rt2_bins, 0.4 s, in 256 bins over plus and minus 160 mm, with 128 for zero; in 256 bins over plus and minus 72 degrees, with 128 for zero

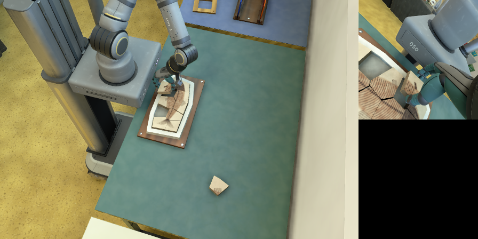R 241 24 65, 14 -1 -99, -99 6 -14, 47, tips 13 9 105, 20 68 105, 6 69 105. Base. Camera 483 -627 1025, -13 47 -87, 96 27 0

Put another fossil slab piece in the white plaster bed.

0 133 128 123 128 127 129 153 128 128 128 128 128 128 128 128 128 128 128 128
